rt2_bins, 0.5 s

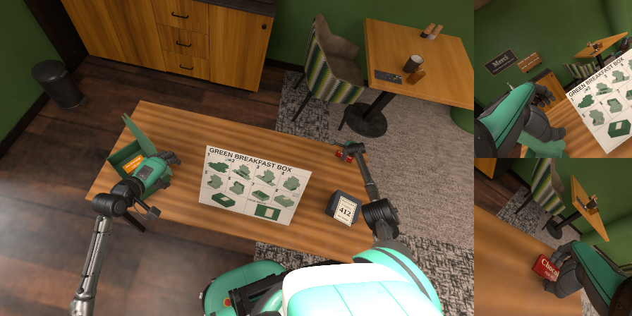R 545 -634 16, -12 -11 -99, 69 -72 0, 36, tips 16 22 124, 21 73 125, 4 72 125, -12 67 121, -28 68 110. L 520 230 366, 22 -38 -90, -68 60 -42, 60, tips 15 -9 125, 21 -84 126, 4 -84 125, -12 -84 122, -27 -87 109. Base. Camera 169 194 1065, 43 -23 -87, -32 -94 9

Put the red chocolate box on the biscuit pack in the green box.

0 127 128 147 128 128 128 199 127 128 128 128 128 128 128 128 128 128 128 128 128 128 128 128 128 128 128 128 128 96 128 128 128 128 128 128 128 128 128 128 128 128 128 128 128 128 128 128
